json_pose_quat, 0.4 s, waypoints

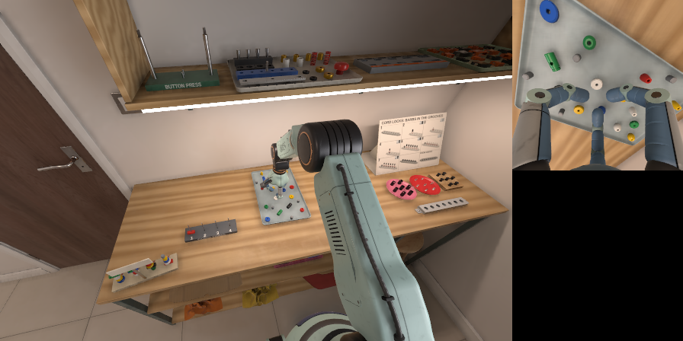R 593 7 55, 0 0 -100, 100 -2 0, 28, tips 0 -22 132, 19 11 133, -19 11 133. Base. Camera 48 197 774, 70 -11 -71, -16 -99 0
{"arm": {"position": [0.593, 0.007, 0.055], "rotation": [0.002, -0.712, -0.702, -0.002], "gripper": 0.028, "thumb": [0.000, -0.022, 0.132], "index": [0.019, 0.011, 0.133], "middle": [-0.019, 0.011, 0.133]}, "base": [0.000, 0.000, 0.000]}

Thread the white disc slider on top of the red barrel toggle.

{"arm": {"position": [0.591, 0.008, 0.006], "middle": [-0.019, 0.011, 0.132]}}
